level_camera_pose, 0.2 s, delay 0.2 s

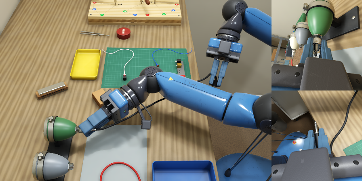R 239 627 680, -28 64 -71, -93 0 36, 11. L -126 636 508, -78 26 -57, 1 92 39, 18. Base. Camera 709, 0 70 72, 100 0 0
R560657420472564429407500536011 L468659377422526443501592539018 B500500500

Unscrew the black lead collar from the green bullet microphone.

R560657420472564429407500536000 L468659377423560478502537593008
